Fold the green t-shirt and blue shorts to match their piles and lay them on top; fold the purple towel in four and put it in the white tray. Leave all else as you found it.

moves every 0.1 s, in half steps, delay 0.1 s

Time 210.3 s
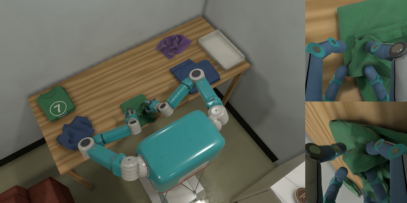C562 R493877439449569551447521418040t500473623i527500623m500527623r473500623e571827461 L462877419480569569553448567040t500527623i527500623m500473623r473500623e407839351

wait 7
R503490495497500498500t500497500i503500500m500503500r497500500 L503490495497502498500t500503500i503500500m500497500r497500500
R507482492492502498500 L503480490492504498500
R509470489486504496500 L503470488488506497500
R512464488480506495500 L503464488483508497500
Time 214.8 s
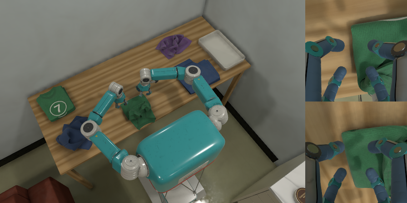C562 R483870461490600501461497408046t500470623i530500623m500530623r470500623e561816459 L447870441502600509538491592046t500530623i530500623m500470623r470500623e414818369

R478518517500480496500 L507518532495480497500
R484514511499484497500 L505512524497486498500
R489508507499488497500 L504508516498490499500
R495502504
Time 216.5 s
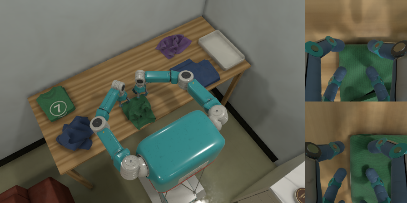C562 R478882465495600499474498403046t500470623i530500623m500530623r470500623e551822454 L449882449503600504525496597046t500530623i530500623m500470623r470500623e425824378

R499520495499500497500 L503520499
R500520496 L503520499497500501500
R499518497 L503518499
R499516497500502500500 L504516500
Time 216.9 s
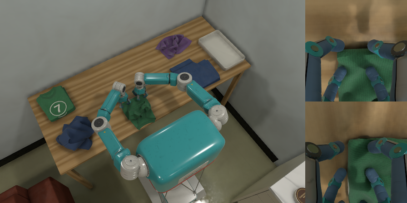C562 R477887464497600499474498404046t500470623i530500623m500530623r470500623e549825452 L449887449503600502526497596046t500530623i530500623m500470623r470500623e426826378

R500512496 L503510499500502500500
R500508496 L501506498
R501506498 L500504500
Ri501500501m500502501
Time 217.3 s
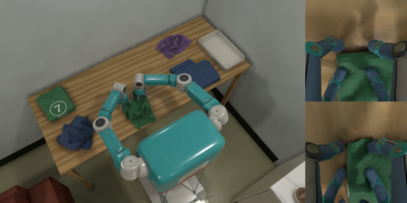C562 R477890464497600499473498404044t500470623i529500623m500528622r470500623e549826451 L449889449503600502527498596046t500530623i530500623m500471623r471500623e428827379

Rm500503501
Lr498500501
hold
R501506498t500504500i497500501m500498501r505500500 Lt500496500i496500500m500504500r503500501
Rt500505500i496500501m500497501 Li495500500r504500500
Rt500505500m500497501r505500500 L501504498t500496500i495500500m500504500r504500500
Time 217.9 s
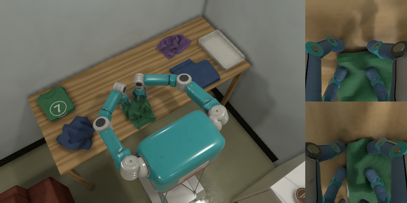C562 R477890464497600498473498404042t500472623i528500623m500528622r472500623e549826451 L449889449503600502527498596042t500528623i528500623m500472623r472500623e428827379

R501506498501500498500t500505500i495500500m500496501r505500500 Lt500496500i495500500m500505500r505500500
Rt500505500i495500500m500496500r505500500 Lt500496500i495500500
R502508501t500505500i495500500m500495500r506500500 Lt500496500i495500500m500505500r504500500
Rt500505500i495500500m500495500r506500500 Lt500496500i495500500m500505500r505500500
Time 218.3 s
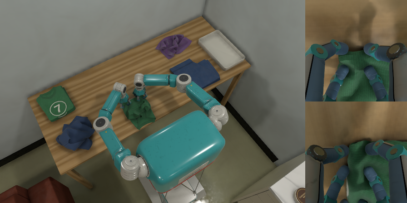C562 R477889463497600498473498404034t500478623i525500623m500525623r478500624e548826451 L450889449503600502527498596034t500523623i522500623m500475623r475500623e428827379

Rt500505500i494500500m500499500r506500500 Lt500496500i495500500m500505500
Rt500505500r506500500 L497504501t500496500i495500500m500506500r505500500
Rt500505500i499500499r507500499 Lt500496500i494500500m500506500r501500500
Rt500505500r507500499 Lt500496500i494500499m500506499
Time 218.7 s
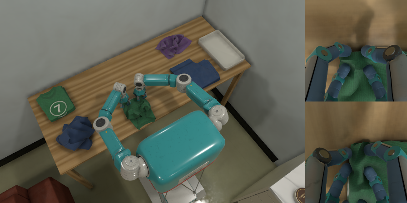C562 R477889463497600498473498404028t500484623i523500624m500525623r483500624e548826451 L450889449503600502527498596026t500518623i518500624m500479624r476500623e428827379

Rt500505500m500499500r507500499 Lt500495500i494500499m500507499
Rt500506500m500499500r506500500 Lt500495500i494500499m500507499
Rt500506499i500500501m500500501r506500499 Lt500495500i494500500r501500500
Rt500506499r507500499 Lt500495500i494500500m500507499
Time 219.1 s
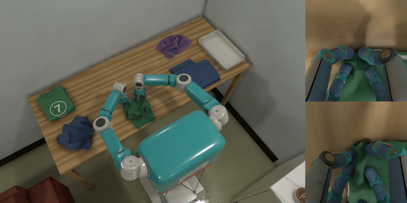C562 R477890464497600498473498404023t500490624i524500623m500526623r489500624e548826451 L450889449503600502527498596016t500513623i513500624m500483624r475500623e428827379

Rt500506499r507500499 Lt500495500i494500499m500507499
Rt500505500r507500500 Lt500494500i492500499m500507499
Rt500505500r508500501 Lt500493499i492500499m500502499
Rt500506499r509500500 Lt500497499i490500501
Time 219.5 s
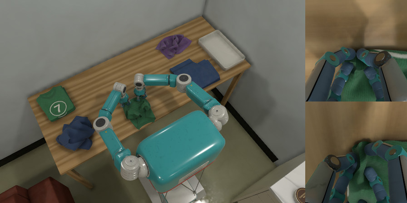C562 R477889464497600498473498404019t500494624i524500623m500526623r493500625e548826451 L450889449503600502527498596011t500510625i510500625m500485625r475500623e428827379

Rt500509495i490500496m500491497r517500493 Lt500495498i489500499m500506498r503500500
Rt500523484i471500484m500471485r537500474 Lt500482489i474500481m500525486r522500490
Rt500532471i458500468m500458469r549500450 Lt500472478i462500459m500539469r538500476
Rt500534467i462500467m500462468r551500441 Lt500467469i459500441m500543454r543500463
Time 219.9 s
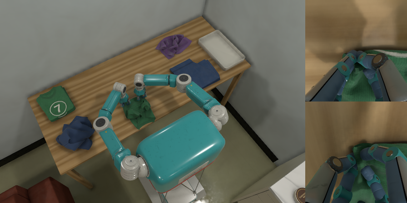C562 R477890464497600499473498404005t500496624i515500620m500515619r496500627e548826451 L449889449503600502527498596003t500505623i505500627m500489623r481500621e428827379

Rm500468472r551500441 Lt500469471i458500445m500542455r538500467
R505504499i465500469r551500442 L500502496i459500447m500542457
L500504496
R505504499 L500504496
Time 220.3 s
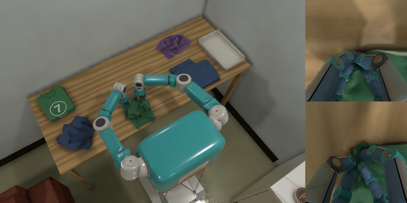C562 R477890464497600499473498404003t500496623i514500619m500513618r496500627e548826451 L450889449503600502527497596001t500504622i505500625m500490622r484500620e428827379

R507504497
L499504495
L500504493
R505504499
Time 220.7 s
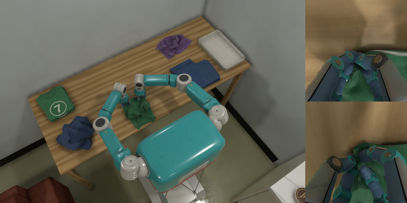C562 R477890463497600499473498404003t500496623i514500619m500513618r496500627e549826451 L450890449503600502527497596001t500504622i505500625m500490622r484500620e428827379

R507506497
L500504493
R507506497
L500506493
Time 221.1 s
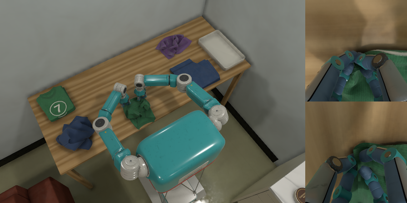C562 R477890463497600499473498404003t500496623i514500619m500513618r496500627e549826451 L450890449503600502527497596001t500504622i505500625m500490622r484500620e427828378

R507506497
Lr536500469
hold
hold
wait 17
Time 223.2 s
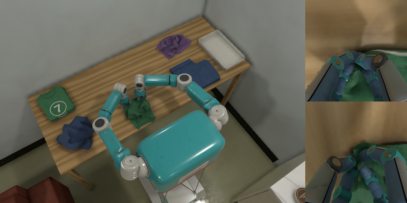C562 R477890463497600499473498404003t500496623i514500619m500513618r496500627e549827452 L450890449503600502527497596001t500504622i505500625m500490622r484500620e427828378

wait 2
R504502498e502496501 L499502495
R507498497500500500500e506494506 L500498493
R507492497 L500490493
R507484497502500501500 L501482494502498501500
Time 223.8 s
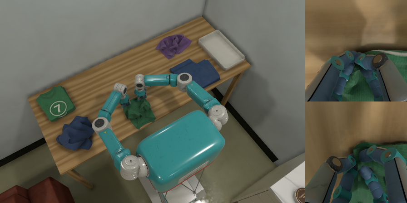C562 R478890462497600499473498404003t500497623i514500619m500513618r496500627e550826452 L450889448503600502527497596001t500504622i505500625m500490622r484500620e427828378

R505474499 L500476496503500502500
R505468499502500501500 L499470495503500502500
R505468496503500502500 L500468493
R505468496 L500468493502500501500
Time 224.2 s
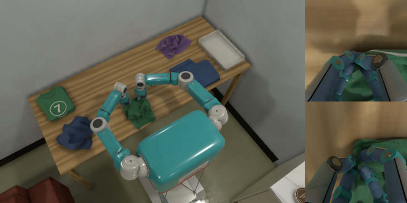C562 R478885462496600500473499404002t500497623i514500619m500512618r496500627e551824454 L451884447502600504527496596000t500504622i505500625m500490622r484500620e424826377

R505466499503500502500 L500468496503500502500
R505466499 L500468496
R505468499501500503500 L500468493502498501500
R505468499501502503500 L500468493503498502500
